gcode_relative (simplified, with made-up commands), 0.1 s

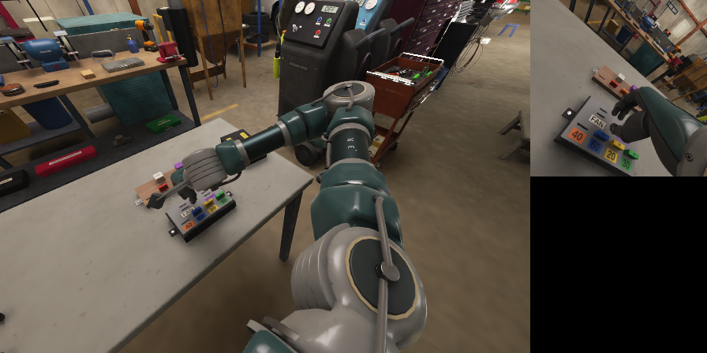R 479 -231 92, 10 -1 -100, 99 -13 10, 13, tips 15 34 125, 24 61 125, 6 61 126, -10 42 56, -22 42 51. Base. Camera 97 -70 549, 40 -57 -72, -82 -57 0

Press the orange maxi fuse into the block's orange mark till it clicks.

G91 G1 X21.2 Y-6.8 Z0.5 A0.0 B0.1 C-0.5 S14.7
M100 (ring) 0.0 0.7 3.2
M100 (little) 0.4 -1.8 4.8
